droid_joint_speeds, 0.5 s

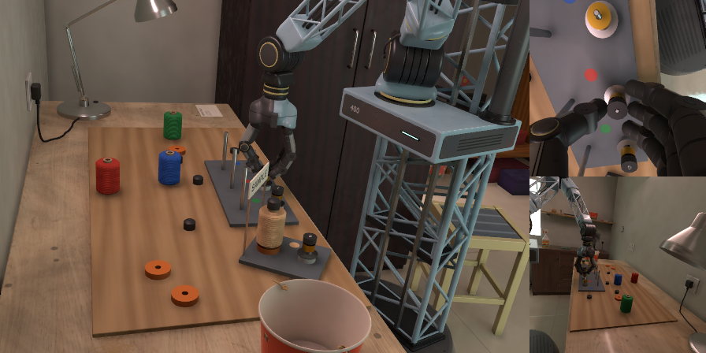R joints -51 44 -66 143 73 42 136, 450 -39 83, 1 0 -100, -87 50 -1, 25, tips 0 -25 176, 30 17 177, 0 23 178, -30 17 177. Torso joints 526. Camera 1171 1010 623, -52 -75 -41, -85 52 11

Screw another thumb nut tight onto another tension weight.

[0.00, 0.00, 0.00, 0.00, 0.00, 0.00, 0.00, 0.79, 0.000, -0.008, 0.000, 0.000, 0.008, 0.000, 0.000, 0.007, 0.000, 0.000, 0.008, 0.000, 0.000]
